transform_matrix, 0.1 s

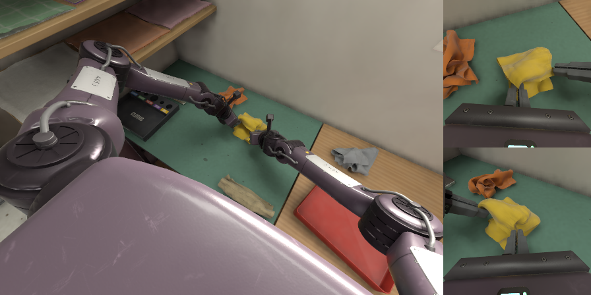R 596 177 73, 57 48 -67, 65 -76 0, 3. L 595 285 75, 51 -27 -82, -46 -89 0, 3. Base. Head 35 59. Camera 112 42 744, 41 29 -86, 57 -82 0
right matrix: 0.513 0.645 0.567 0.596 0.434 -0.764 0.477 0.177 0.741 0.002 -0.672 0.073; gripper: 0.003
left matrix: 0.722 -0.463 0.513 0.595 -0.378 -0.886 -0.268 0.285 0.579 -0.001 -0.815 0.075; gripper: 0.003
base: 0.000 0.000 0.000
head: 0.608 1.037

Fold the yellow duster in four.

right matrix: 0.518 0.655 0.550 0.586 0.449 -0.755 0.477 0.181 0.728 -0.001 -0.686 0.061
left matrix: 0.738 -0.463 0.491 0.584 -0.386 -0.886 -0.257 0.290 0.554 0.000 -0.833 0.064; gripper: 0.004
